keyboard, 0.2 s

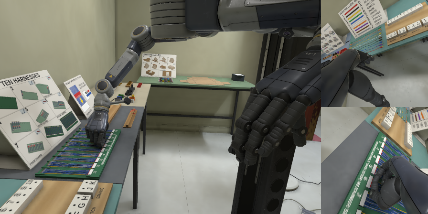R -213 408 791, 0 100 0, -3 0 -100, 0, tips 18 42 106, 19 52 109, 7 44 67, -9 40 59, -21 39 53. L 168 136 296, 0 100 0, 94 0 33, 96, tips 15 12 123, 21 -106 124, 4 -106 125, -13 -107 122, -28 -104 102. Base. Camera 411, 1 28 96, 100 -4 0

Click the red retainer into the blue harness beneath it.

R> a5 r1 thumb -1 -4 2 index -1 3 2 middle 0 0 -1
